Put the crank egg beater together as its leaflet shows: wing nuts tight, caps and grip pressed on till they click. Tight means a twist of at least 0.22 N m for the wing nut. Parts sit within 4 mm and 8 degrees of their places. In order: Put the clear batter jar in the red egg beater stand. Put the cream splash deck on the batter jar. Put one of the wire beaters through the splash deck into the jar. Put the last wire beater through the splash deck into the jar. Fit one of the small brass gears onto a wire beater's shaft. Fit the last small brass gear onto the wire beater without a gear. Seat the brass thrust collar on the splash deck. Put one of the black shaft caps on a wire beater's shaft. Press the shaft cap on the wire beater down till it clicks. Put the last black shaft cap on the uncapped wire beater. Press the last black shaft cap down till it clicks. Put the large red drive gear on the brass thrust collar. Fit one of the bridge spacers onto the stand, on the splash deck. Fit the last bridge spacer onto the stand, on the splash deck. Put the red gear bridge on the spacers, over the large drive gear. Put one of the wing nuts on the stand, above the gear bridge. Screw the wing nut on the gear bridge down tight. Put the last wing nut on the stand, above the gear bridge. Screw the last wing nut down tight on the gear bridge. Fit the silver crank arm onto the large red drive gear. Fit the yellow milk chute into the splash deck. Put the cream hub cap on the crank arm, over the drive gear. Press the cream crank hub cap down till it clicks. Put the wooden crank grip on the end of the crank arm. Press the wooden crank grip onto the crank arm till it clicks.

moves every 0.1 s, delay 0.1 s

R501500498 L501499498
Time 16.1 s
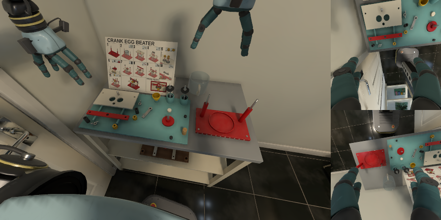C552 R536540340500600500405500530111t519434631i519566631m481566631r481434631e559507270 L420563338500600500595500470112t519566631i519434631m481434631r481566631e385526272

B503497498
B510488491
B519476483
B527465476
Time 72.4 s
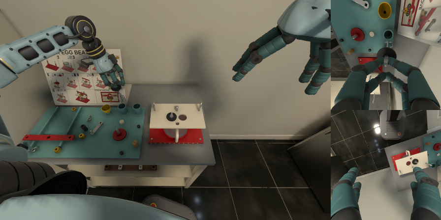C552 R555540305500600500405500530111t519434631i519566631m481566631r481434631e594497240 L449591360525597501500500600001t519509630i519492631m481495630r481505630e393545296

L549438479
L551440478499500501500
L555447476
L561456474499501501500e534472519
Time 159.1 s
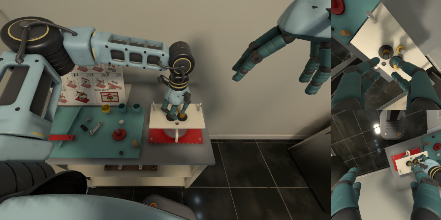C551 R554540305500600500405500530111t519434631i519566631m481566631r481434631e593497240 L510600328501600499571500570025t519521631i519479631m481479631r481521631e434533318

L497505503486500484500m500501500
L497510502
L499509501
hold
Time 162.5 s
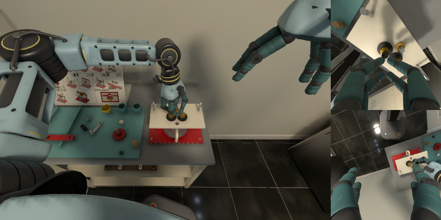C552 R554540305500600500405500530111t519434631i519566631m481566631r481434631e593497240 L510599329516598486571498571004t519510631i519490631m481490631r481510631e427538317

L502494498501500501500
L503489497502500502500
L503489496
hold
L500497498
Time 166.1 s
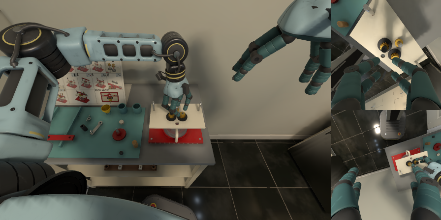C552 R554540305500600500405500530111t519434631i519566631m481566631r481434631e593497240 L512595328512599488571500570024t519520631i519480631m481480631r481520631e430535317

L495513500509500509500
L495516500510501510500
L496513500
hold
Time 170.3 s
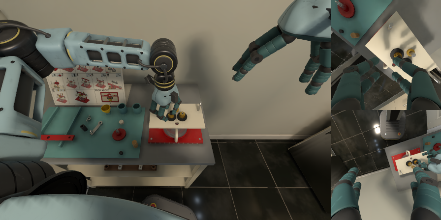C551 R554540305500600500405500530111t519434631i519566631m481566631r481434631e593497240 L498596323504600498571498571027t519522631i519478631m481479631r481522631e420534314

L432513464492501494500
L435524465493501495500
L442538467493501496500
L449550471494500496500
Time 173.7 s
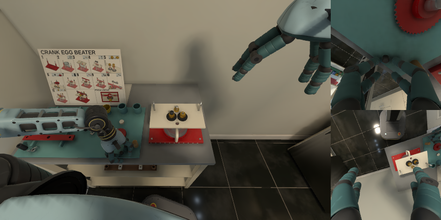C551 R555540305500600500405500530111t519434631i519566631m481566631r481434631e594497240 L454638300517597482571500570022t519519631i519481631m481481631r481519631e382554278

Lt500496500i500505500m500504500r500495500
Lm500504500r500495500
Lt500496500i500505500m500504500r500495500
Lt500501500i500499500m500504500
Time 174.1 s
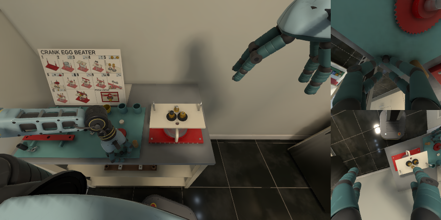C551 R555540305500600500405500530111t519434631i519566631m481566631r481434631e594497240 L454638300517597482571500570014t519515631i519485631m481485631r481514631e382554279

Lt499500500i500502500m500501500r500499500
L501500499t500497498i500507497m500504498r500495497
L501498499t500495499m500504498
L501495499m500504498r500495498
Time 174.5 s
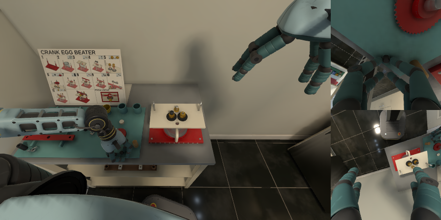C551 R555540305500600500405500530111t519434631i519566631m481566631r481434631e594497240 L454638300517597482571500570013t518515631i519486631m481488631r481510631e382554279

L502488499i500506498
L505480501t500497499i500504499m500500501r500500501
L510471503m500499501
L517461507
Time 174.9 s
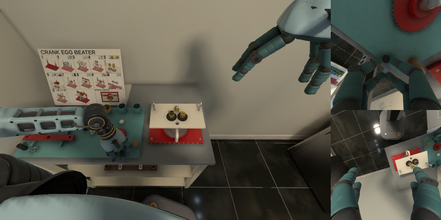C551 R555540305500600500405500530111t519434631i519566631m481566631r481434631e594497240 L455635300517597482571500570012t519515631i519486631m481491629r481506629e382554278

L524451509500500500500
L531442512
L535436514
L538433515t500497499i500506498m500501499e522479537
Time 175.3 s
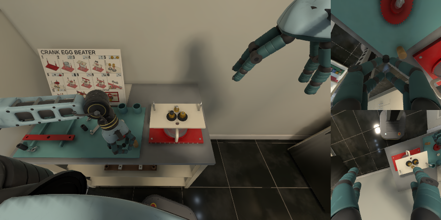C551 R555540305500600500405500530111t519434631i519566631m481566631r481434631e594497240 L461622303517597483571500570012t519514631i519486631m481490630r481507630e383553282

L541435516500500499500t500495499i500507498m500502499r500498499e529475541
L546439518m500503499e536470544
L554449521
L562462525
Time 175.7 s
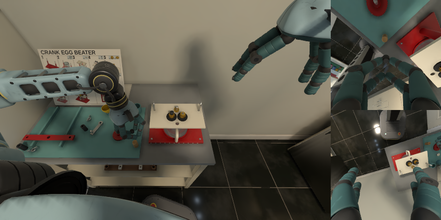C551 R555540305500600500405500530111t519434631i519566631m481566631r481434631e594497240 L473602308518597483571500570011t519514631i519486631m481492629r481507629e391546294

L568475527
L572486529501499499500
L573494529
L574498529
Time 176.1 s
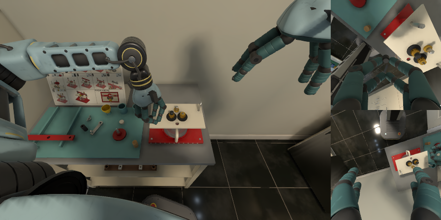C551 R555541305500600500405500530111t519434631i519566631m481566631r481434631e593497240 L490593316517597482571500570011t519514631i519486631m481492629r481506629e408538309

L569504527
L560510524502500498500
L546517518
L529520511
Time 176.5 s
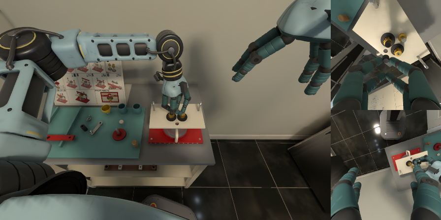C552 R554541305500600500405500530111t519434631i519566631m481566631r481434631e593497239 L513593326517597483571500570011t519514631i519486631m481492629r481506629e429537318

L515519505e515505503
hold
hold
Lt500497498i499506498m500499500r500501500
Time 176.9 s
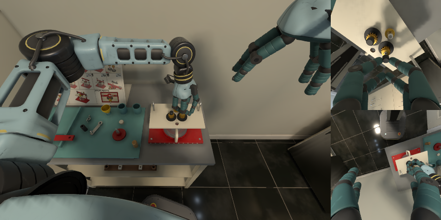C552 R554540305500600500405500530111t519434631i519566631m481566631r481434631e593497239 L521598329518597484571498570011t519514631i519486631m481492629r481506629e436539319

hold
hold
Lt500497499r500499500
hold
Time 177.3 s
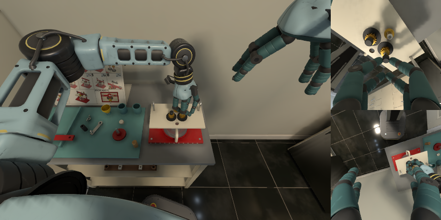C552 R554540305500600500405500530111t519434631i519566631m481566631r481434631e593497239 L521599329519597484571498570012t519514630i519486631m481491629r481507629e436539319

hold
L499500499
hold
hold
L499502498500500501500
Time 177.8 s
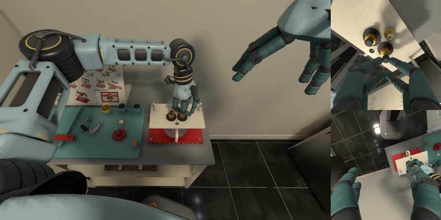C552 R554540305500600500405500530111t519434631i519566631m481566631r481434631e593497239 L521599329519597484571498570012t519514631i519486631m481491629r481507629e436539319

L499505497501500502500
L499506497
L500507497
L500506498500500501500
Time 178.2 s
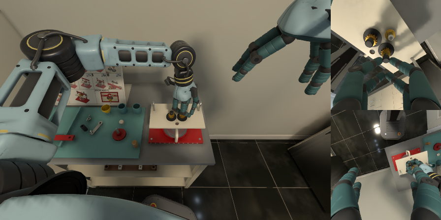C552 R554540305500600500405500530111t519434631i519566631m481566631r481434631e593497239 L521601329517597485571498570012t519514631i519486631m481491629r481507629e437539319

L500506499
hold
hold
L499501499
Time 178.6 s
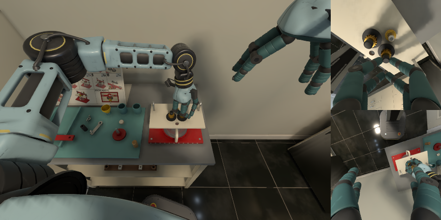C552 R554540305500600500405500530111t519434631i519566631m481566631r481434631e593497239 L521602329517597485571499570012t519514631i519486631m481491629r481507629e437540319

hold
hold
hold
Lt500498500i500503499
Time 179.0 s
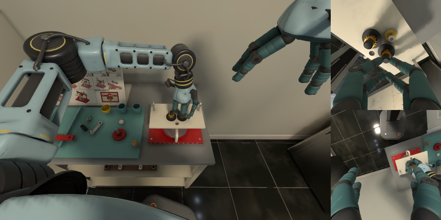C552 R554540305500600500405500530111t519434631i519566631m481566631r481434631e593497240 L521603329517597485571499570012t519514631i519486631m481491629r481507629e437540319

Lt500499500i500499500
Lt500502500i500498500m500498500r500502500
Lt500504500i500496500m500495500r500505500
Lt500506500i500494500m500492501r500510501
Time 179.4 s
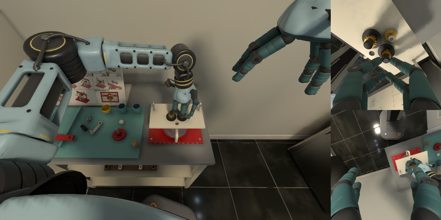C552 R554540305500600500405500530111t519434631i519566631m481566631r481434631e593497240 L521603329517597485571499570014t519515631i519485631m481491629r481507629e437540319

Li500496500m500492501r500510501
Lt500502500m500494501r500509501
Lm500496501
L500499499m500497501
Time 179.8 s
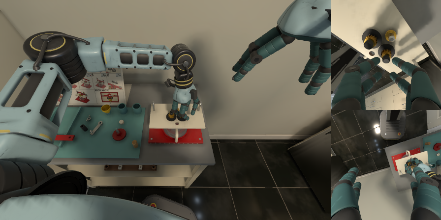C552 R554540305500600500405500530111t519434631i519566631m481566631r481434631e593497239 L521603329517597485571499570024t519521631i519480631m481483630r481518630e437540319

L500498499
L500496498502500502500
L501494498507500507500
L502493497511500511500
L502494497513500514500
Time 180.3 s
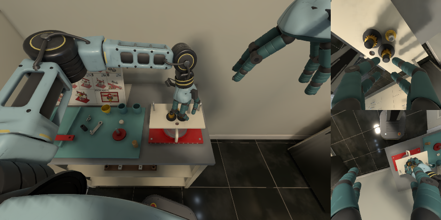C552 R554540305500600500405500530111t519434631i519566631m481566631r481434631e593497239 L521602329516598485571499570024t519520631i519480631m481481631r481519631e438539319

L502495497512499512500
L501497498508499508500
L500498499
L499499499502500502500
